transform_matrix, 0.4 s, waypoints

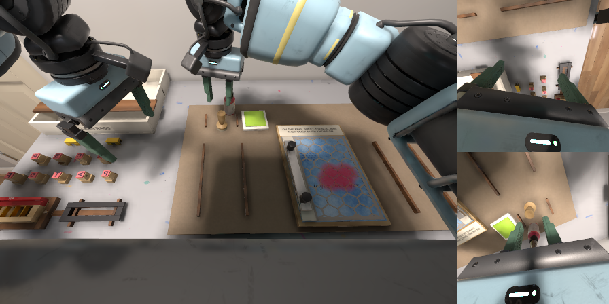R 562 25 115, 1 0 -100, 25 97 0, 40. L 415 193 154, -1 0 -100, -94 33 1, 110. Base. Head 0 57. Camera 208 0 399, 54 0 -84, 0 -100 0
right matrix: -0.968 0.253 0.008 0.562 0.253 0.968 0.000 0.025 -0.008 0.002 -1.000 0.115; gripper: 0.040
left matrix: -0.330 -0.944 -0.008 0.415 -0.944 0.330 -0.004 0.193 0.006 0.006 -1.000 0.154; gripper: 0.110
base: 0.000 0.000 0.000
head: 0.001 0.996

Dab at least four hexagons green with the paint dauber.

right matrix: -0.967 0.254 0.005 0.553 0.254 0.967 0.001 0.029 -0.004 0.002 -1.000 0.095
left matrix: -0.330 -0.944 -0.008 0.415 -0.944 0.330 -0.003 0.193 0.006 0.006 -1.000 0.154
